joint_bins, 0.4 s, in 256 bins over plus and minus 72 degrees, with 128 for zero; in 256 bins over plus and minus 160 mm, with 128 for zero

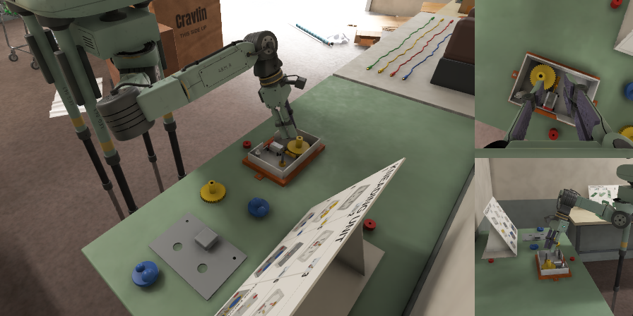R joints 42 103 -73 120 89 -86 -119, 687 174 112, 37 14 -92, 34 -94 0, 36. Torso joints 621. Base. Camera 1060 -445 622, -52 54 -66, 74 67 -3

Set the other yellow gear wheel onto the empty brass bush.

151 127 135 142 132 123 137 76 128 128 128 128
